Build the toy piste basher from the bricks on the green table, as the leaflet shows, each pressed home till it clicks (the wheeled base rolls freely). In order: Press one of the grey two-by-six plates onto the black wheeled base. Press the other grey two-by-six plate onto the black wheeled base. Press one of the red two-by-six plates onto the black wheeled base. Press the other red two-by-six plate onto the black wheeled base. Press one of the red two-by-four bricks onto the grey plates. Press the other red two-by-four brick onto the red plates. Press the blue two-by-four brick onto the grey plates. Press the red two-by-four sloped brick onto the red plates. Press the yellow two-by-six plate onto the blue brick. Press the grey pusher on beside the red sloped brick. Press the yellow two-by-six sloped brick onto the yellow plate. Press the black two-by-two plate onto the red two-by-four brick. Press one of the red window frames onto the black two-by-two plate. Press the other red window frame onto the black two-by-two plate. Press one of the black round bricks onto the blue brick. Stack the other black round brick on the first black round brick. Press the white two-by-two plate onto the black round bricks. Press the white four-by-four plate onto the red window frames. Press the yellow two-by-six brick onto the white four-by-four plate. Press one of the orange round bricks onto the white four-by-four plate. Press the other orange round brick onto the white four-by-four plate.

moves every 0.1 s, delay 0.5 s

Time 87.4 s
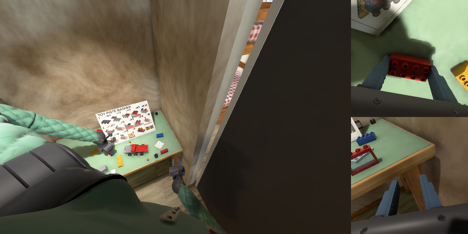C545 R501732356492533594600505506034e582687207 L365727369500600499587500451062e328560319 E525545

L564487504499530500500
L567489505500531499500
L564492505500531499500
L559496505500530500500
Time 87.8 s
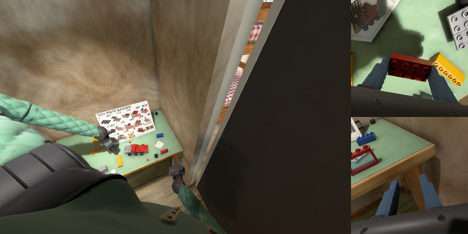C545 R501732356492533594600505506034e582687206 L379711370500600500573500432062e329551322 E525545

L546506503501524500500
L531515501501516500500
L514513499500508500500
L504504499
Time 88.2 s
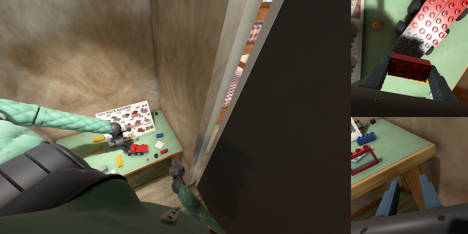C545 R501732356492533594600505506034e581687206 L406706373500600500536500407062e328570319 E525545

hold
hold
hold
L501498499
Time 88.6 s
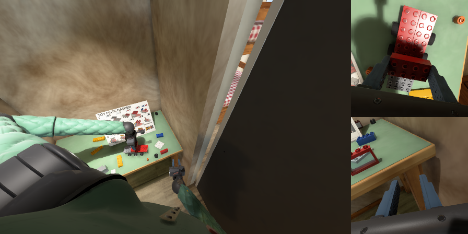C545 R501732356492533594600505506034e581687206 L422710374500600500507500400062e331589318 E525545

L502500499
L503502500
L503506500501500500500
L501511500
L499512499
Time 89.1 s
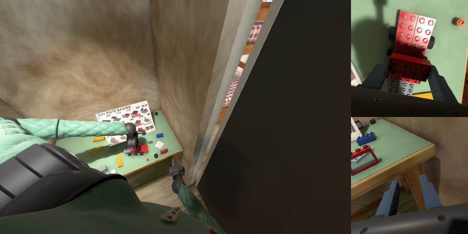C545 R501732356492533594600505506034e581687206 L423710374500600499506499400062e332589318 E525545

L497510498
L498506497
L499504497
L500502499
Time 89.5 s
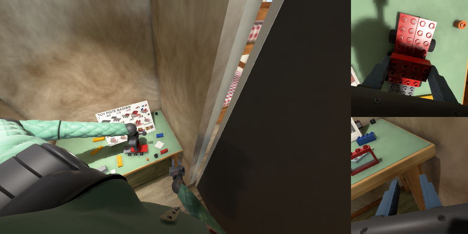C545 R501732356492533594600505506034e581687206 L424712374500600500506500400062e332591317 E525545

hold
L500500501
L500501501
L500504500
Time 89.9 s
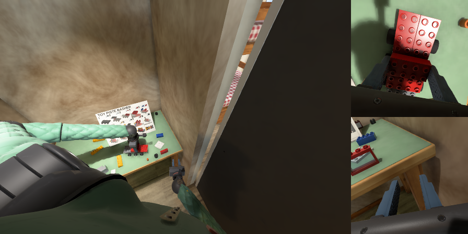C545 R501732356492533594600505506034e581687206 L423717374500600500506500400062e333595316 E525545

L500509499
L500513499
L499513499
L499513498
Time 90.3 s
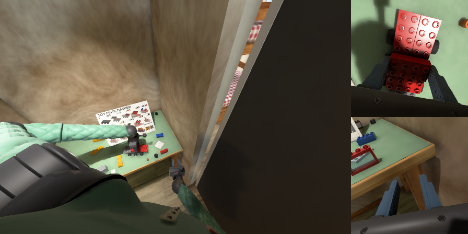C545 R501732356492533594600505506034e581687207 L423717375500600500506500400062e333595317 E525545

hold
L499509498
L498503498
L499500498
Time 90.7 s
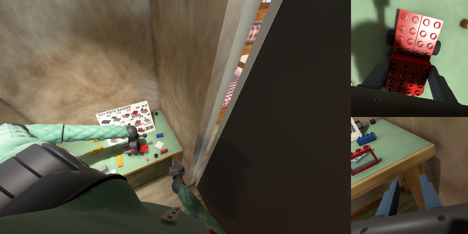C545 R500732357492533594600505506034e581688208 L423719376500600500506500400062e333597317 E525545

L500499498
hold
hold
hold
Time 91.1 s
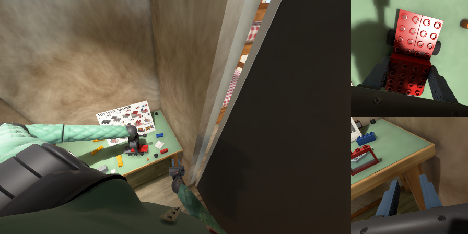C545 R500732357492533594600505506034e580688208 L422718376500600500506500400062e333596317 E525545

hold
hold
L500499499500500500510
hold
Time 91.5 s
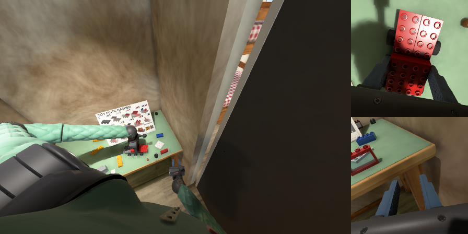C545 R501732356492533594600505506034e581687207 L423718374500600500506500400062e333596316 E525545

hold
hold
hold
hold
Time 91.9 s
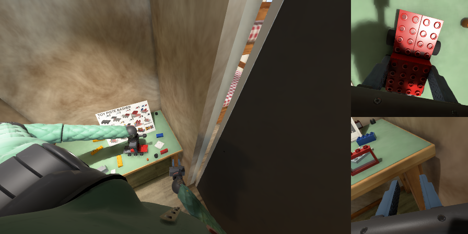C545 R501732356492533594600505506034e581687206 L422718374500600500506500400062e333596316 E525545

L501495499
L501484499
L502473500
L506466504500502500500
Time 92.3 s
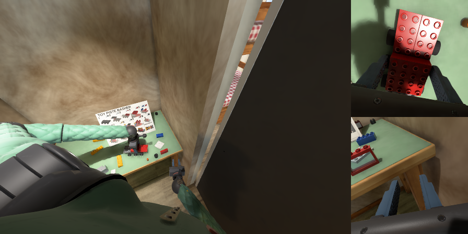C545 R501732356492533594600505506034e581687207 L422718375500600500506500400072e333596316 E525545

L513468509500509500500
L522478519500522500500
L531491527500532500507
L537499532500536500500
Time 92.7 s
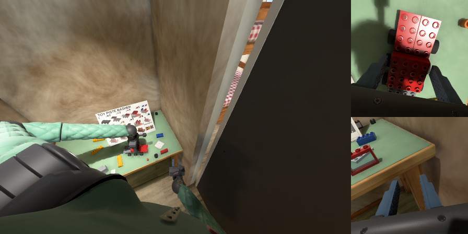C545 R501732356492533594600505506034e581687206 L423713375500600500506500400072e332591317 E525545

L538503534500537500500
L539505534500536500500
L540507534501537500500
L539508533501536500500
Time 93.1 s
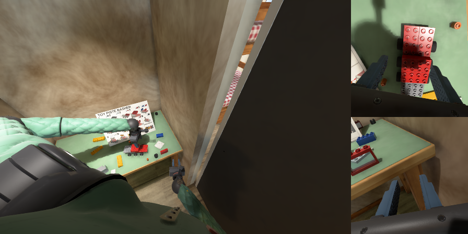C545 R501732356492533594600505506034e581687207 L429704381500600500485500401072e333591320 E525545

L536511531501536500500
L531514527501534500500
L524517521501529500500
L517519515501520500500
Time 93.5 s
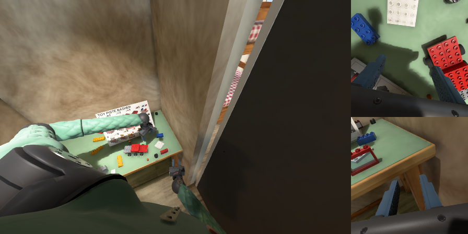C546 R501732356492533594600505506034e581687206 L445706395500600499437500423079e345609326 E525545

L511518509501512500500
L505510503
hold
hold
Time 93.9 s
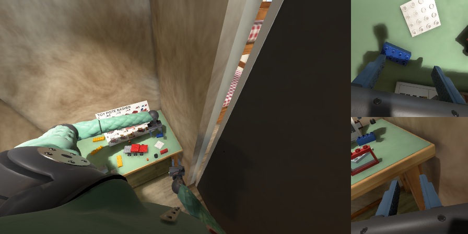C546 R500732355492533594600505506034e581687206 L459712408500600500407500464079e359621335 E525545

L500498498500500500500
hold
L501499499
hold
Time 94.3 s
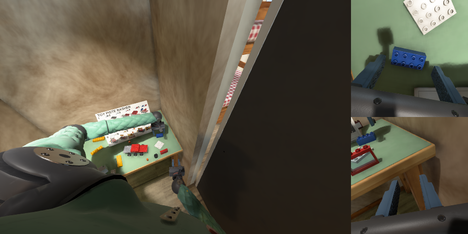C546 R500732355492533594600505506034e580687206 L463719412500600500402500479079e366626339 E525545

L501499499
L501508499
L502520499
L502523499
L501516500
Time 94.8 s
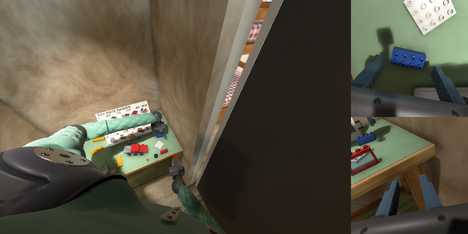C546 R500732355492533594600505506034e581687206 L463719412500600500402500479079e366626339 E525545

L501507499
L500502498500499500460
L500499498500499500460
L500498499500500500460
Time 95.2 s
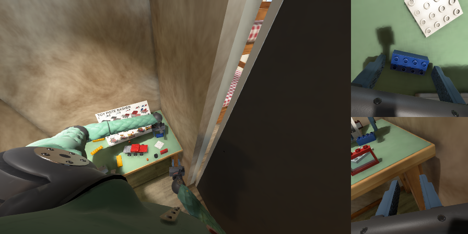C546 R500732356492533594600505506034e581687206 L463724412500600500402500478079e368628339 E525545

hold
L500498499500500500490
L500498499500500500490
L500498499500500500490
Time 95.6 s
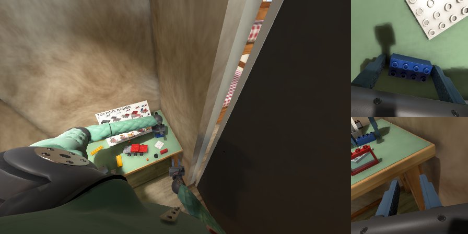C546 R500732355492533594600505506034e580687206 L463728412500600500403500478079e370630338 E525545

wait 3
L500497498
L497484496501499500500
L492468493501497500500
L479459485500487500500
L465462476499475500500
L454470469499467500500
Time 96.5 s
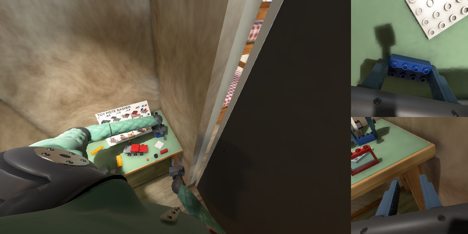C546 R500732355492533594600505506034e581687206 L463728412500600499402500478063e370630338 E525545

L450479465500465500500
L447485464500464500500
L447488464499465500500
L446490463499464500500
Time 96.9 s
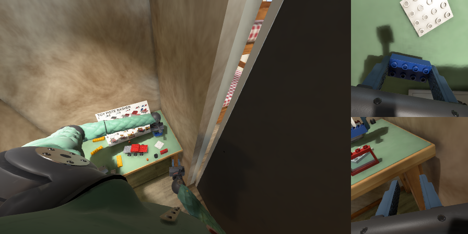C546 R500732355492533594600505506034e580687206 L457716407500600500406500465063e357620334 E525545

L446492463499464500500
L450495466500464500500
L454498468500464501500
L465505475499471500500
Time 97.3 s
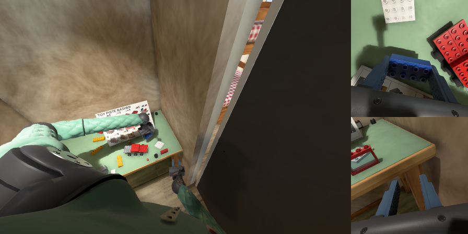C545 R501732356492533594600505506034e581687206 L437708394500600501435501424063e340602324 E525545

L476513483499481500500
L487513491500491500500
hold
L500499498
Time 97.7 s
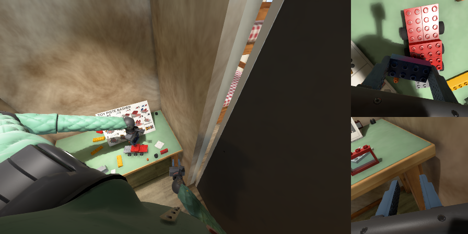C545 R501732356492533594600505506034e581687206 L417706381500600501475501403063e331582320 E525545

L501498498
hold
hold
L500501499
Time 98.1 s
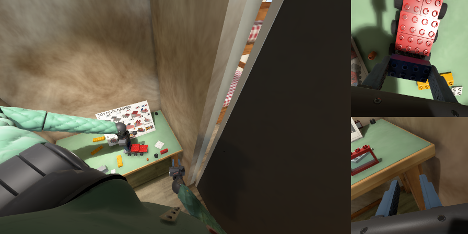C545 R501732356492533594600505506034e581687207 L406710374500600500505500400063e329572319 E525545

L501504498
L501509498
L502512499
L503511499
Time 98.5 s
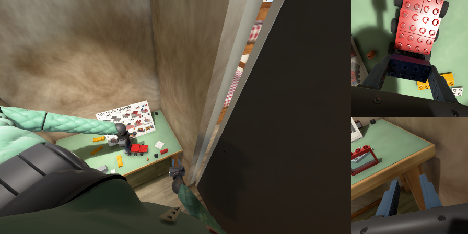C545 R501732356492533594600505506034e581687206 L406710374500600500505500400063e329572319 E525545

L503507498
L502505498
L501503498
L500501499
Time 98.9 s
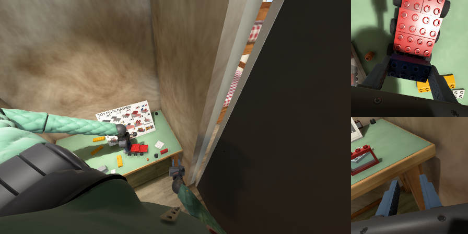C545 R501732356492533594600505506034e581687206 L406713373500600500505500400063e329574319 E525545

L500500500
hold
L500501501
L500506500
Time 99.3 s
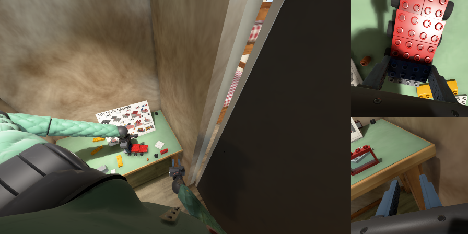C545 R501732356492533594600505506034e581687206 L407717373500600500505500400063e329580318 E525545

L500511499
L500513499
L500512499
hold
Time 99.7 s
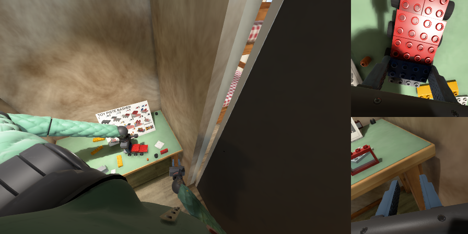C545 R501732356492533594600505506034e581687207 L407717374500600500505500400063e329580318 E525545

L499511499
L499505499
L499499498
L500498499
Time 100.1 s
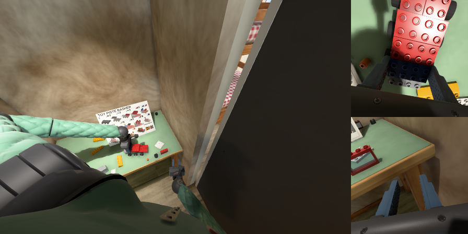C545 R500732357492533594600505506034e580688208 L407719375500600500505500400063e329582319 E525545

hold
hold
L501498498
hold
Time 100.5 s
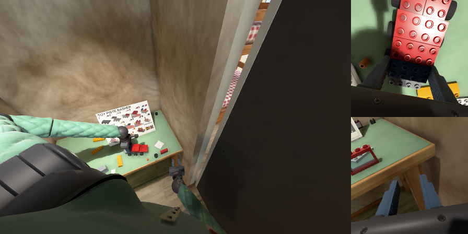C545 R500732357492533594600505506034e580688208 L407719375500600500505500400063e329582318 E525545

hold
hold
L500497498
hold
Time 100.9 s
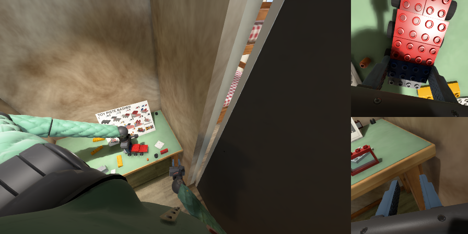C545 R501732356492533594600505506034e581687206 L407719374500600500505500400063e330581317 E525545

hold
hold
L501498499500500500510
hold
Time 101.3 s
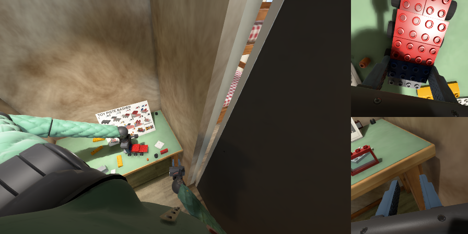C545 R501732356492533594600505506034e581687206 L407719374500600500505500400063e330581317 E525545

hold
hold
L500492499
L500480499
L495468500500499500500
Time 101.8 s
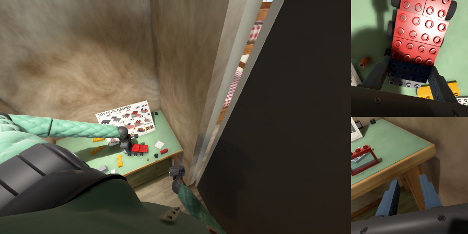C545 R501732356492533594600505506034e581687206 L407718373500600500505500400068e330581318 E525545

L486462500500498500500
L471465501501493500500
L453472502502484499500
L440482502503478498507
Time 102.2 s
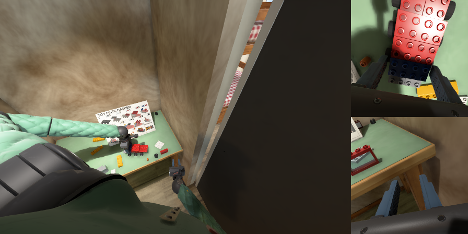C545 R501732356492533594600505506034e581687206 L407715373500600500505500400073e329577318 E525545

L434490499503476498500
L433496496503476498500
L434500493502476498500
L435503494502476498500
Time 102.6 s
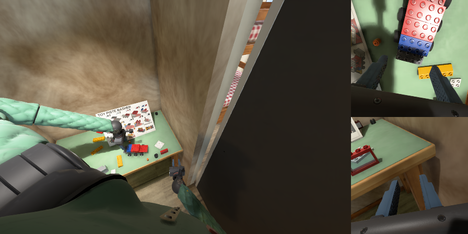C545 R501732356492533594600505506034e581687206 L398703374500600501512501401073e328560320 E525545

L434506498503476498500
L437509508503477498500
L443511522503477498500
L449512536503478497500
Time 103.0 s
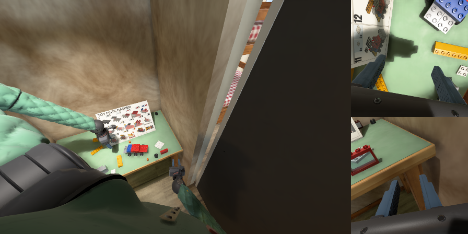C545 R501732356492533594600505506034e581687206 L368700374502600506549504413080e331533323 E525545

L459512546502481497500
L466511555502482497500
L474511557502483498500
L478511558502484498500
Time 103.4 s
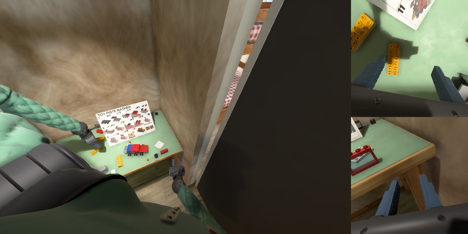C545 R501732356492533594600505506034e582687207 L344704376503599510573505432080e332531323 E525545

L481513556502485498500
L485514550501488498500
L491516537501493499500
L496513523501496500500
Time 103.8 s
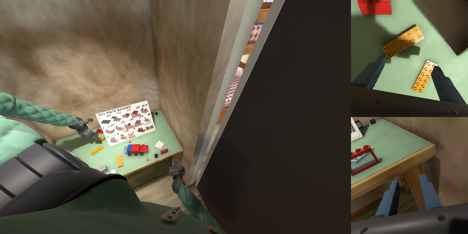C545 R501732356492533594600505506034e582687206 L326710400504599514591502458080e328550320 E525545

L499506509
hold
hold
hold
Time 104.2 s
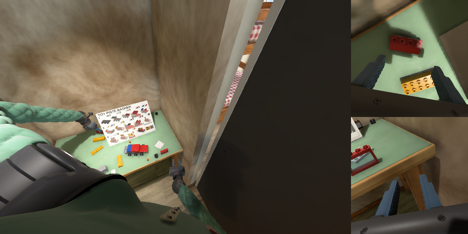C546 R501732356492533594600505506034e582687206 L319717420505599516597499474080e330574320 E525545

hold
hold
L501498500
hold
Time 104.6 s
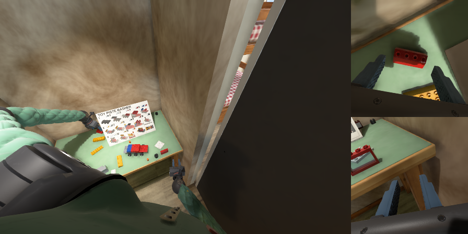C546 R501732356492533594600505506034e582687206 L318719423505599517597500475080e331578321 E525545

hold
hold
L501511500
L501523502
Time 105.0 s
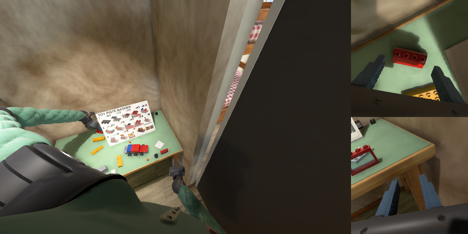C545 R501732356492533594600505506034e582687206 L318719423505599517597500475080e331578321 E525545

L502523501
L501513501
L501505499
L501500498500500501460
L500498498500500501460
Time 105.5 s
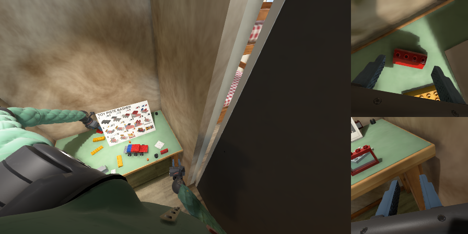C545 R501732356492533594600505506034e582687206 L318720424504598517597500475080e332580321 E525545

L500498498501500500460
L500498499501500500490
L500498499500500500490
L501498499500500500490
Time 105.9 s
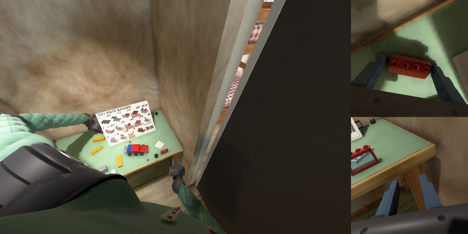C546 R501732355492533594600505506034e582687206 L319728424505599516597500475080e334588321 E525545

hold
hold
L501496496
L502486487
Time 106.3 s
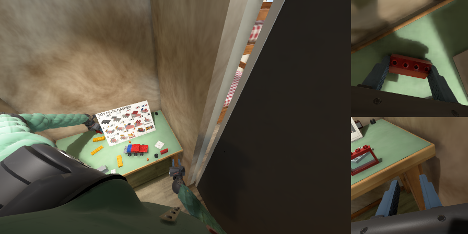C545 R501732356492533594600505506034e582687206 L318728424504598517597500475063e334589321 E525545

L504475474
L507470459499498500500
L511474446499495500500
L514479439498492500500
